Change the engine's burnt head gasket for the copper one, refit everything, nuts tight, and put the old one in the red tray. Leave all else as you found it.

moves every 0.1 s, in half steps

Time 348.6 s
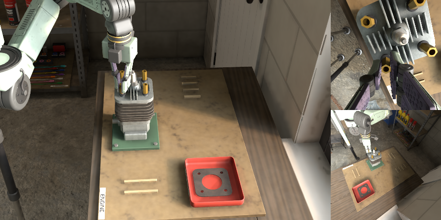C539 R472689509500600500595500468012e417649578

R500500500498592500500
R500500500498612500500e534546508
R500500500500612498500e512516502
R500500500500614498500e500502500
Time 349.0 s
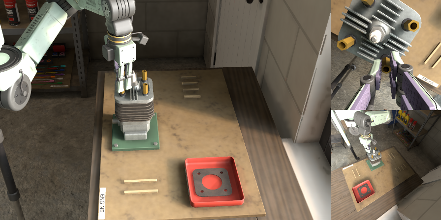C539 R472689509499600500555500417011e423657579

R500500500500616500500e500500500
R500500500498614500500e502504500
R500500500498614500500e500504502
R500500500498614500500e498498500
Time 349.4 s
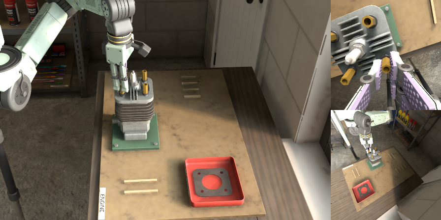C539 R472689509500600500462500407011e423657579

R498500500498614500500e496496500
R498500500498614500500e504506500
R498500500500614500500e506510502
R498500500500614500500e502502500
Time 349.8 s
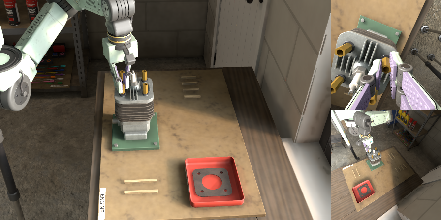C539 R472689509500600500405500469011e423658579

R498500500498616500500e494494500
R498500500498614500500e492492500
R498500500500614500500e502502500
R498500500500612500500e506508500
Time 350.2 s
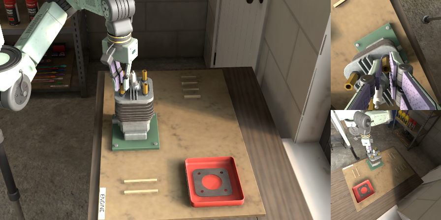C539 R472689509500600500415500552011e423657579

R498500500500614500500e502502500
R498500500500614500500e496496500
R498500500498614500500e494494500
R500500502498612500500e498502502
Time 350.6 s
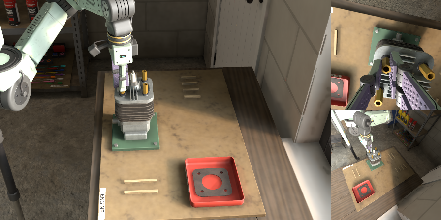C539 R472689509500600500484500599011e423657579

R500500502500614500500e510514502
R500500500500614500500e512516502
R500500500500606500500e514520502
R500500500500568498500
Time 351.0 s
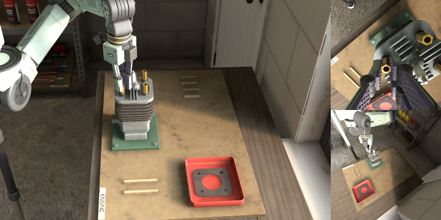C539 R472689509500600500564500577011e425660579

R500500502498524500500
hold
hold
R500500500500494500510
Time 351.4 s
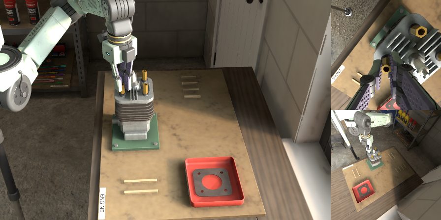C539 R472689509500600500572500570011e426662580

R500500500500484500508
R500500500500446500500e474464498
R500500500500406500500
R498500500500388500500e450434491
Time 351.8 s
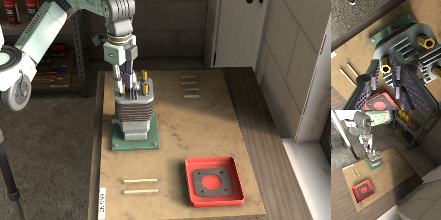C539 R472689509500600500548500588019e421655579

R500500500500386500500e462450490
R500498500500388500500e486480494
R500500500500390500500e496496498
R500500500500386500500e498500500
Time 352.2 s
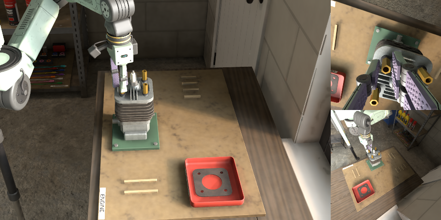C539 R472689509500600500455500589019e416648578

R500500500500388502500e500502502
R502500500500386502500e502504502
R502500500500386500500e504506502
R500500500500386500500e502506502
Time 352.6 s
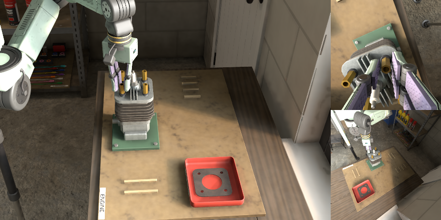C539 R472689509500600500403500523019e417649578

R498500500500386500500e494494500
R500500500500388500500e494492498
R500500500500388500500e498496498
R500500502500384502500e502502500
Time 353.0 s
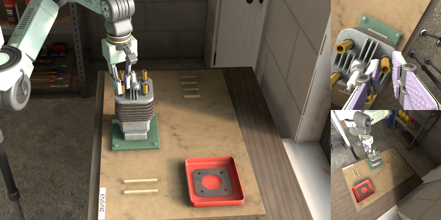C539 R472689509500600500413500451019e416648578

R500500502500386502500e504504500
R500500500500388500500e504504500
R500500498502386500500e504504500
R500500500502384500500e502502500
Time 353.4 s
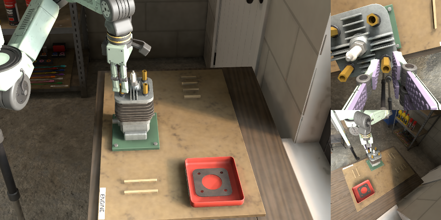C539 R472689509500600500481500402019e416648578

R500500500500384500500e500500500
R500500500500388500500e498498500
R500500500500386502500e500500500
R500500500500384502500e502502500
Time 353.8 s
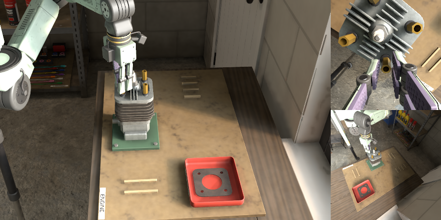C539 R472689509500600500571500429019e416648578

R500500500500392500500e496496500
R500500500500434500500
R500500500500478500500
Re502504502
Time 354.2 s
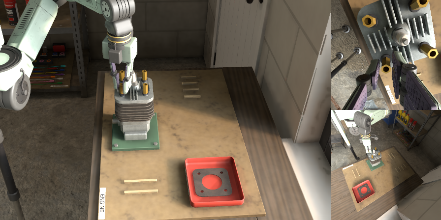C539 R472689509500600500596500474019e415647577

hold
hold
R500500500500504500481
R500500500500514500500
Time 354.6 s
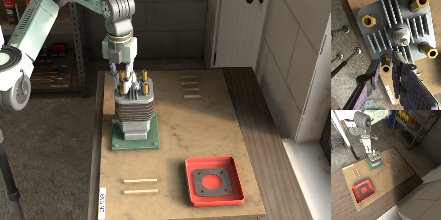C539 R472689509500600500596500472018e416648578

R500500500500554500500
R500500500500592500500
R500500500500610500500e532544508
R500500500500614500500e520528504
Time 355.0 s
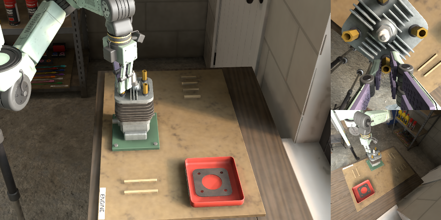C539 R472689509500600500564500423012e422656579

R500500500498614500500e508512502
R500500500498614500500e500502502
R498500498498614500500e496498502
R498500498498616500500e494494500
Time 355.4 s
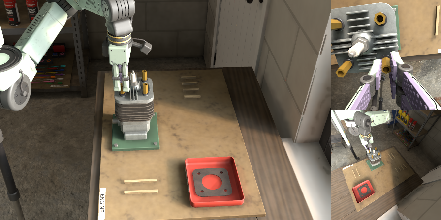C539 R472689509500600500484500401011e423657579

R498500500498616500500e500502500
R498500500498614500500e502506502
R498500500500612500500e500500500
R498500500500616500500e500500500
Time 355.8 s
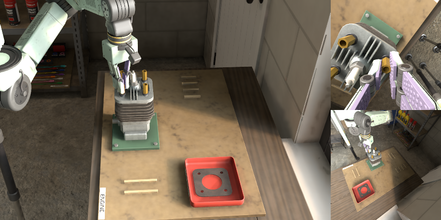C539 R472689509500600500414500449011e423657579

R498500500500612500500e500502500
R498500500500616500500e500500500
R498500500500612500500e498498500
R498500500500612500500e496498502
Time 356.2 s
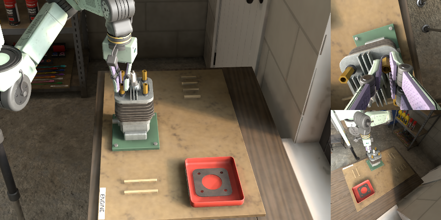C539 R472689509500600500405500532011e423657579

R498500500500614500500e500504502
R498500500500614500500e500504502
R498500500498616500500e498498500
R498500500498614500500e494494500
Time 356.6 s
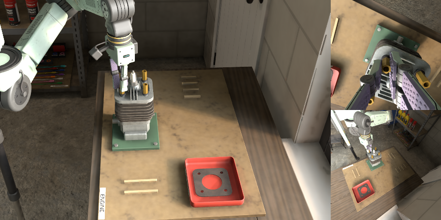C539 R472689509500600500463500593011e423657579

R498500502500616500500e496496500
R500500502500612500500e506510502
R500500500500612500500e522528502
R500500500500604500500e514520502
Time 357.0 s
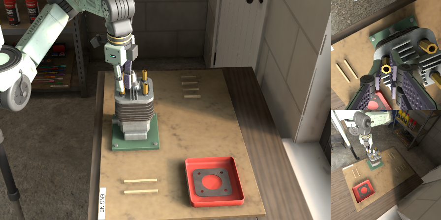C539 R472689509500600500548500588011e425660580

R500500500500564500500
R500500500500524500500
hold
hold
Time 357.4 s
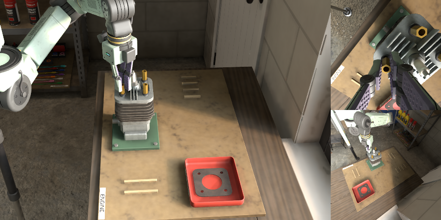C539 R472689509500600500571500570011e426661579

R500500500500496500510
R500500500500484500508e488486502
R500500500500446500500
R498500500500406500500e456444495
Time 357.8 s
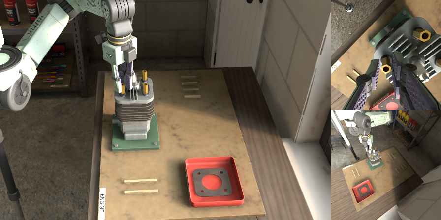C539 R472689509500600500557500582019e423657579

R500500500500388500500
R500500502500388500500e468460492
R500500500500386500500e488488498
R500500500500386500500e500502502
